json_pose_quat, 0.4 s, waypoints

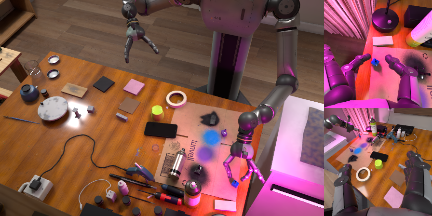R 439 -337 291, 70 55 -45, 60 -80 -5, 126, tips 0 -75 145, 23 74 147, 0 74 147, -23 74 147. L 786 235 95, 72 9 -69, 12 -99 0, 33, tips 0 26 145, 23 -103 129, 0 -25 146, -23 -103 129. Camera 1323 185 1217, -54 -27 -80, -38 92 -5
{"right": {"position": [0.439, -0.337, 0.291], "rotation": [0.184, -0.812, -0.259, -0.489], "gripper": 0.126, "thumb": [0.000, -0.075, 0.145], "index": [0.023, 0.074, 0.147], "middle": [0.000, 0.074, 0.147], "ring": [-0.023, 0.074, 0.147]}, "left": {"position": [0.786, 0.235, 0.095], "rotation": [0.023, -0.917, -0.056, -0.393], "gripper": 0.033, "thumb": [0.000, 0.026, 0.145], "index": [0.023, -0.103, 0.129], "middle": [0.000, -0.025, 0.146], "ring": [-0.023, -0.103, 0.129]}}

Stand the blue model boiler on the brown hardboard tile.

{"right": {"position": [0.439, -0.337, 0.290], "rotation": [0.184, -0.812, -0.259, -0.490]}, "left": {"position": [0.784, 0.239, 0.054], "rotation": [0.033, -0.917, -0.076, -0.391], "gripper": 0.022, "thumb": [0.000, 0.020, 0.144], "index": [0.023, -0.102, 0.130], "middle": [0.000, -0.016, 0.146], "ring": [-0.023, -0.102, 0.130]}}
